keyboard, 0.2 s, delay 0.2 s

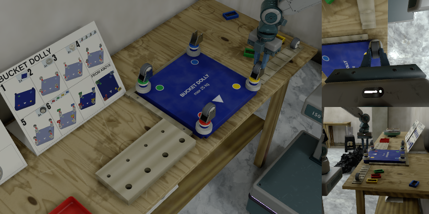R 375 1061 1247, 0 100 0, 73 -1 -68, 21. Base. Camera 1200, 1 72 69, 100 -1 0

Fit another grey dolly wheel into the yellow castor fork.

> z15
